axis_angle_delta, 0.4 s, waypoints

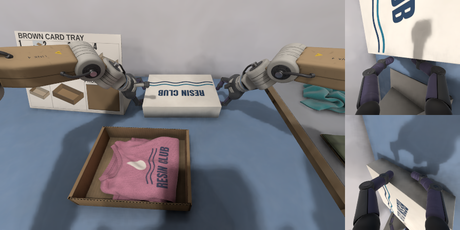R 650 -203 838, 60 26 -76, -79 0 -62, 40, tips 0 -29 146, 0 28 147. L 650 130 842, 60 -26 -76, -78 1 -62, 39, tips 0 28 146, 0 -28 147. Base. Head 0 45. Camera 119 0 1245, 70 0 -71, 0 -100 0

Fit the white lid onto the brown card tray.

right position: 0.0 0.5 0.0; rotation: 0.01 0.13 0.99 0.5; thumb: 0.0 0.0 0.0; index: 0.0 -0.1 0.0
left position: 0.0 -0.5 -0.1; rotation: -0.75 -0.66 -0.01 0.2; gripper: 3.9; thumb: 0.0 -0.1 0.0; index: 0.0 0.0 0.0
base: 0.0 0.0 0.0
